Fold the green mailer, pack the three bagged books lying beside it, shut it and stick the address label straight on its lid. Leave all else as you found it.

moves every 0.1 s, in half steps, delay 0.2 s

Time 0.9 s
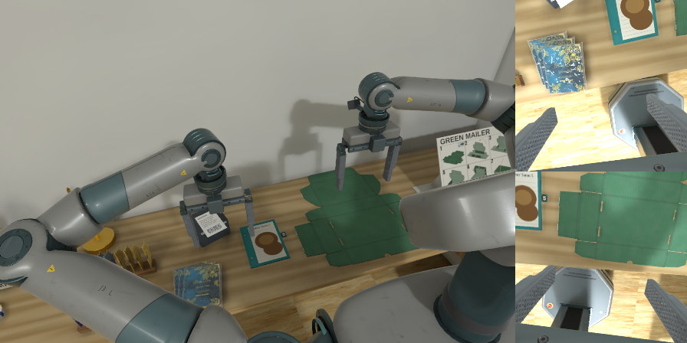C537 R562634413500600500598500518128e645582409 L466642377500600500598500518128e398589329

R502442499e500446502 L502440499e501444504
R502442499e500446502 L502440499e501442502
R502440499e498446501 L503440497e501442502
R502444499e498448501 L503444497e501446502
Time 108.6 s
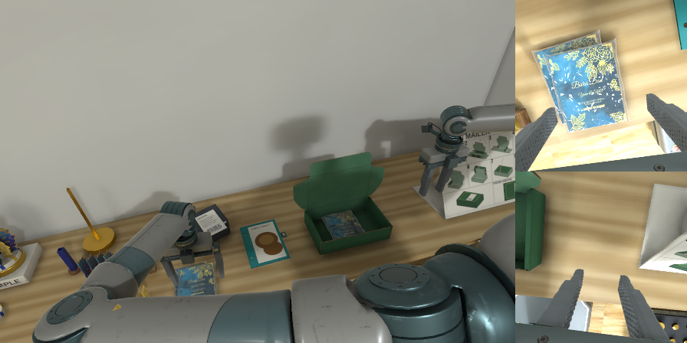C537 R631676442500600501598500521050e708593407 L438697383500600500599500513128e429605303

L488550507501494502500
L496540501
L501526498
hold
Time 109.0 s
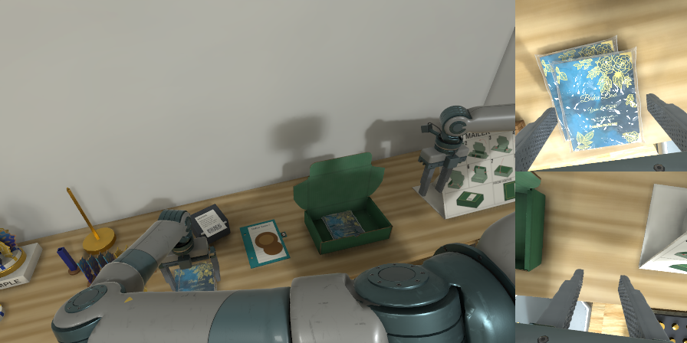C537 R631676442500600500598500521050e708593407 L434707386500600500598500518128e430609307

hold
hold
hold
L502496499500500500460
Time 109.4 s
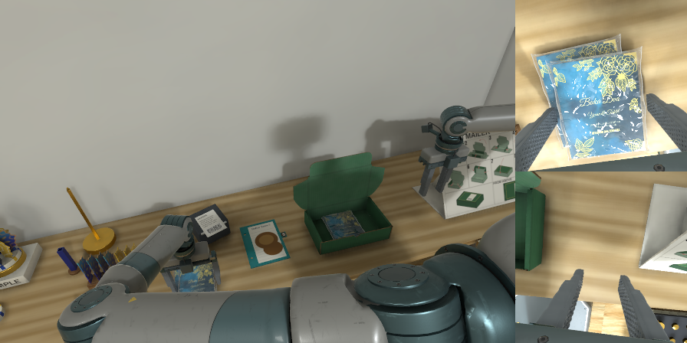C537 R631676442500600500598500521050e708593407 L434710386500600500598500518128e431610307

L502496499500500500460
L502496499500500500460
L502498499500500500490
L502492499500500500490
L502460499500500500490
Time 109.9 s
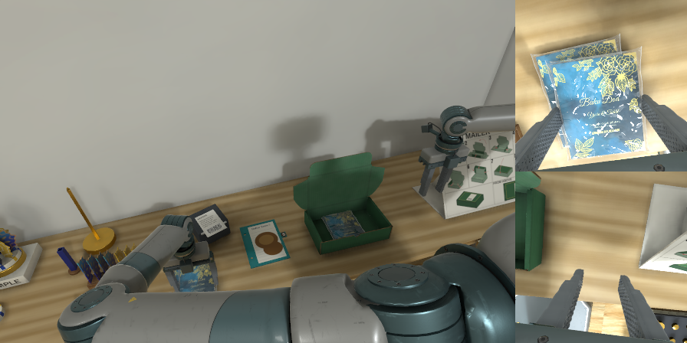C537 R631676442500600500598500521050e708593407 L434710386500600500598500518111e431610307

L506424502
L526404512
L553408526
L586438542
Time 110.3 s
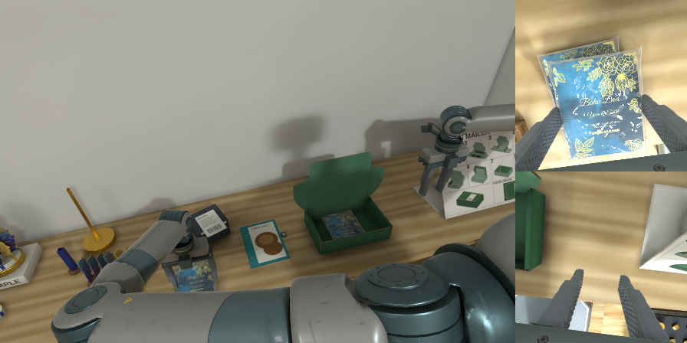C537 R631676442500600501598500521050e708593407 L436699387500600500598500518110e430606305

L606468556e516514572
L623488563
L626494566
L629496565501498498500
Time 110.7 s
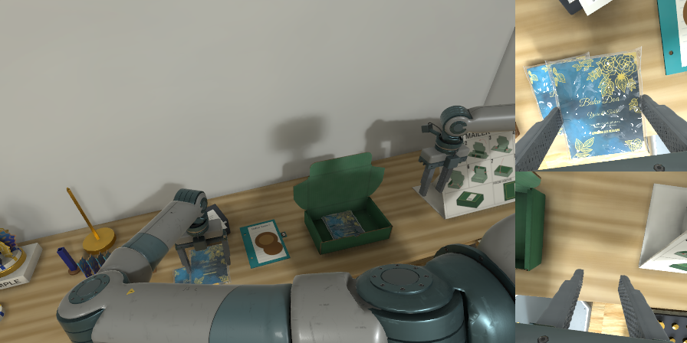C537 R631676442500600500598500521050e708593407 L453693396500600500598501518110e431607314

L629496565
L629498565
L629498565e553528603
L629498565
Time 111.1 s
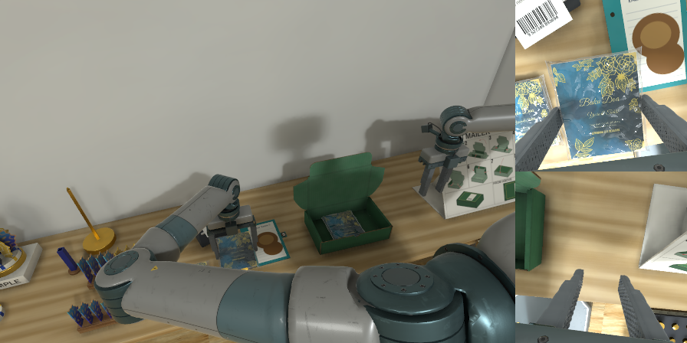C537 R631676442500600501598500521050e708593407 L475693408500600500598500520110e438613329

L627496565
L629496563500498500500
L631496559
L633498552
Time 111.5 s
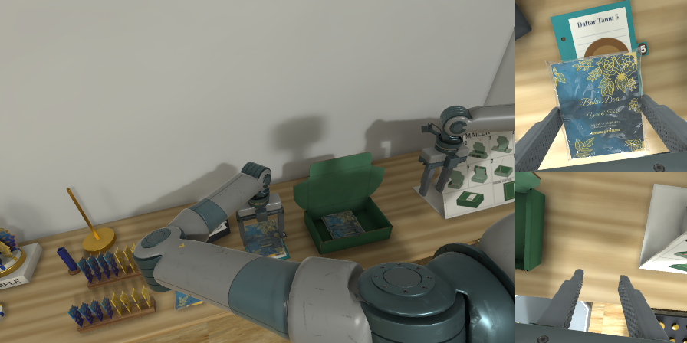C537 R631676442500600500598500521050e708593407 L493693418500600500598500520110e448617346

L636498542502500501500e582518589
L638500534e584516583
L641498531e591516581
L642498529e594518576
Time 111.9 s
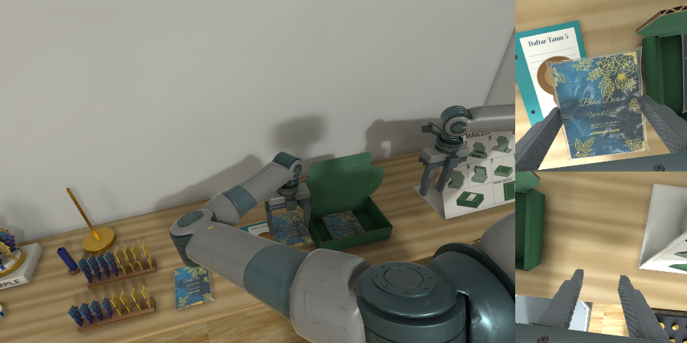C537 R631676442500600500598500521050e708593407 L519694426500600500598500521110e461621361

L640498529e601516574
L640500529e605514568
L640500527e610512566
L640498527e615510561
